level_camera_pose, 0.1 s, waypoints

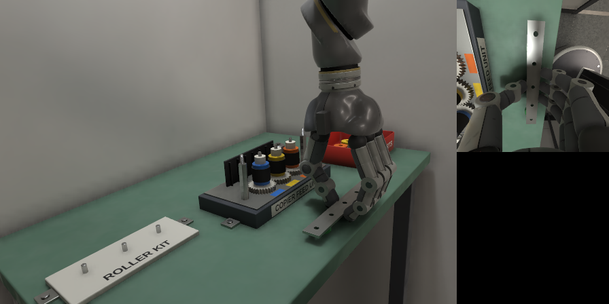R 167 250 508, 4 100 -4, 74 -5 -67, 22, tips 0 -23 176, 30 22 178, 0 22 178, -30 22 178. Camera 276, -3 30 96, 100 9 0
R542563377504600496574495433022t500500500i500500500m500500500r500500500

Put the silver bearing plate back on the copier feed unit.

R542562377504600497574495433007t500508498i500495499m500496499r500497499
